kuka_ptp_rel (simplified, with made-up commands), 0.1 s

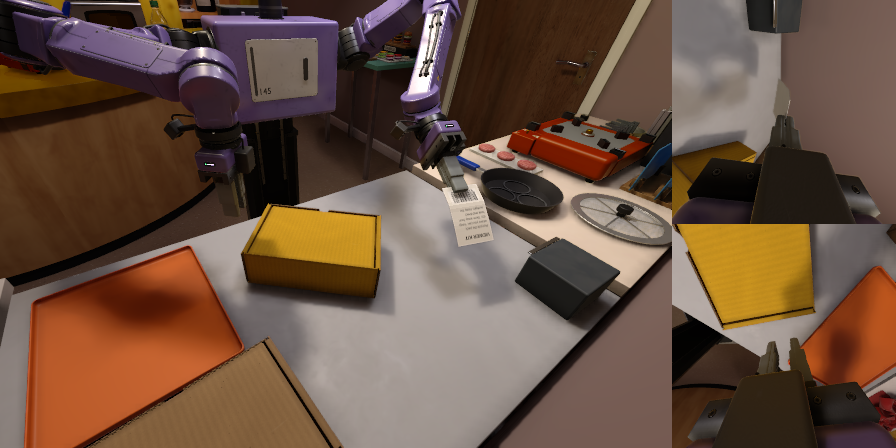R joints 117 56 63 106 -47 -98 22, 493 -252 144, 0 0 -100, 80 -59 0, 19. L joints 132 23 30 105 15 35 24, 667 131 178, 86 -19 -48, 46 -11 88, 0. Torso joints 706. Base. Camera 981 -323 467, -68 40 -62, 49 87 4

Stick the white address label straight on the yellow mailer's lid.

L: PTP_REL {A1 0.05, A2 -1.07, A3 1.21, A4 0.90, A5 0.07, A6 -0.27, A7 -0.08}
L: GRIP(0.0)
